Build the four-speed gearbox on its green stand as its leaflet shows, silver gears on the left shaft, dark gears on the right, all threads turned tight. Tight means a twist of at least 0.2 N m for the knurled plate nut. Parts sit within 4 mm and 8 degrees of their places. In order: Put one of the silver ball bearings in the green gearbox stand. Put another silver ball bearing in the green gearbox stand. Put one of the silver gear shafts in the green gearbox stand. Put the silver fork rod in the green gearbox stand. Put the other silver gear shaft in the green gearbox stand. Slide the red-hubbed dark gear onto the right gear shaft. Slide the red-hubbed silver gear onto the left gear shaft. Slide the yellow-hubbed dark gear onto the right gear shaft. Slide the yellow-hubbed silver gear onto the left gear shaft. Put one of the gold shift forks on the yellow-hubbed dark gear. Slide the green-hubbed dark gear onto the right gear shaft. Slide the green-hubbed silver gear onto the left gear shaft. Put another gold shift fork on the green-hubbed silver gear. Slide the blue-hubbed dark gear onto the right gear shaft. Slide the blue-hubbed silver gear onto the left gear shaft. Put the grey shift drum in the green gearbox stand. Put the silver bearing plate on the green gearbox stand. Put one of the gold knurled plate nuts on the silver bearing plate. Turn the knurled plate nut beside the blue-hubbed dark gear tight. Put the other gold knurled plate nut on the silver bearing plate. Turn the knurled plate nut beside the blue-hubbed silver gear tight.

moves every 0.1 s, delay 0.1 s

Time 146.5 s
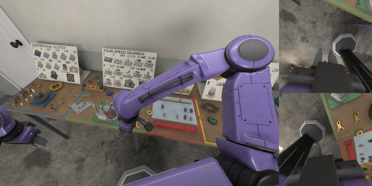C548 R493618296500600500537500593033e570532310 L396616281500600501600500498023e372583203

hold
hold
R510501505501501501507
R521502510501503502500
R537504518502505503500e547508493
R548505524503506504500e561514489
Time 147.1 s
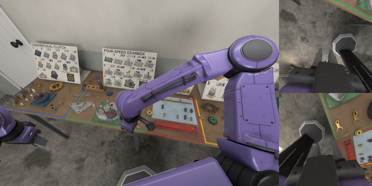C548 R496618298499600501538500592040e574532309 L396617281500600500600500497023e373583203

R557506528504507505500e572521481
R559506529504508505500e575527474
R560506529504508505500
R560506529504508504500
R560506530504508504500
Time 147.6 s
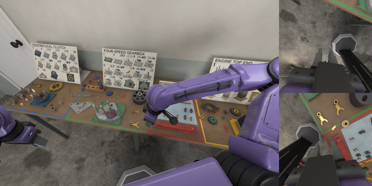C548 R519621309492599506548499588040e604542300 L396616281500600501600500497023e372583203

R560506530504508504500
R560507530504508505500
R561507530504508505500
R561507530504509504500
R561506530504509504500
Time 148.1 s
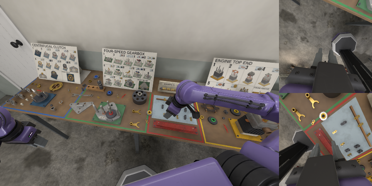C548 R548624324483598514559499581040e630571271 L396616281500600500600500497023e372583203

R561507530504509503500e508543454
R561507530504508504500e502535461
R562507530504508504500
R562506531504508504500
R562506531505509504500
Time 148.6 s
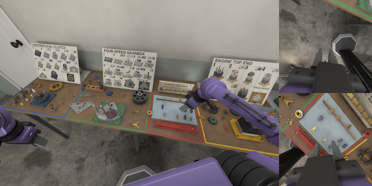C548 R571626335479595521568499573040e632586256 L396616281500600500600500498023e372583203

R561506533504508504500
R555506539504507504500e498505505
R546507547503506503500
R532510556
R521514560
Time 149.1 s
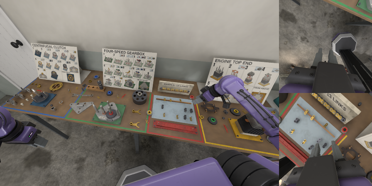C548 R597630353474592529576501565040e631587258 L396616281500600501600500498023e372583203

R514521558
R512528550
R510529534
R507526519
R503516508
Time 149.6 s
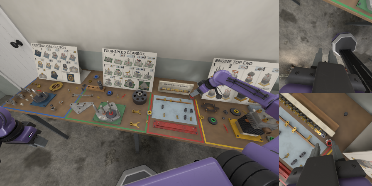C548 R603640373475593528576501565040e628566277 L396617281500600500600500498023e372583203

hold
hold
hold
hold
hold
R501501501
